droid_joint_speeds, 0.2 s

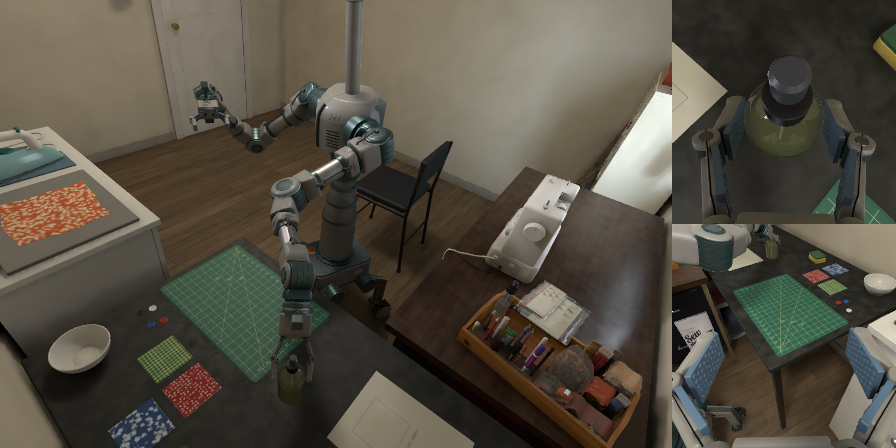R joints 41 27 2 111 -79 87 -33, 489 -151 319, 16 96 -21, 99 -17 0, 96. L joints 79 -2 85 77 -56 -42 161, 567 698 107, 37 68 -64, 88 -47 1, 61. Torso joints 264. Base. Camera 756 1065 864, -45 -65 -62, -86 50 10

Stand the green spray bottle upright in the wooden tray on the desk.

[0.00, 0.00, 0.01, 0.00, 0.00, 0.00, 0.00, 0.00, 0.00, -0.01, 0.00, 0.03, 0.01, -0.01, -0.02, 0.42, 0.000, 0.000, 0.000, 0.00]
